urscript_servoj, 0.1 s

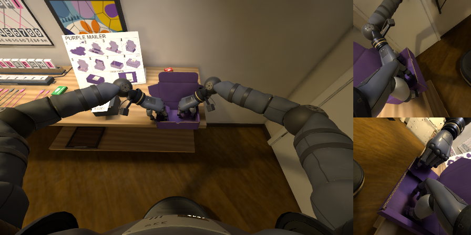R joints 70 29 -84 77 101 -57 -52, 551 -47 817, 1 -1 -100, 0 100 -1, 17, tips 15 23 124, 15 67 124, 7 44 75, -10 40 66, -22 39 60. L joints 73 42 -87 92 110 -51 -53, 510 83 852, 1 -10 -99, -1 99 -10, 20, tips 15 -22 125, 15 -71 125, 6 -43 74, -10 -40 66, -22 -39 60. Torso joints 658. Base. Head 0 52. Camera 120 0 1363, 62 0 -79, 0 -100 0
servoj([1.2141, 0.5037, -1.4580, 1.3506, 1.7666, -0.9929, -0.8995]) # right
rq_move(210) # right
set_thumb([0.015, 0.023, 0.124]) # right
set_index([0.015, 0.067, 0.124]) # right
set_middle([0.007, 0.044, 0.075]) # right
set_ring([-0.010, 0.040, 0.066]) # right
set_little([-0.022, 0.039, 0.060]) # right
servoj([1.2675, 0.7337, -1.5189, 1.6063, 1.9170, -0.8883, -0.9211]) # left
rq_move(202) # left
set_thumb([0.015, -0.022, 0.125]) # left
set_index([0.015, -0.071, 0.125]) # left
set_middle([0.006, -0.043, 0.074]) # left
set_ring([-0.010, -0.040, 0.066]) # left
set_little([-0.022, -0.039, 0.060]) # left
set_torso([0.658])
set_base([0.000, 0.000, 0.0000])
set_head([0.0012, 0.9080])

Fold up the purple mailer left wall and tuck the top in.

servoj([1.1843, 0.4953, -1.4598, 1.3191, 1.7763, -0.9834, -0.9374]) # right
rq_move(250) # right
set_thumb([0.016, 0.029, 0.124]) # right
set_index([0.015, 0.068, 0.125]) # right
set_middle([0.007, 0.044, 0.074]) # right
servoj([1.2562, 0.7275, -1.5102, 1.5812, 1.9366, -0.8963, -0.9466]) # left
rq_move(214) # left
set_thumb([0.015, -0.025, 0.125]) # left
set_little([-0.021, -0.039, 0.060]) # left
set_torso([0.656])
set_base([0.000, 0.000, 0.0004])
set_head([-0.0010, 0.9076])
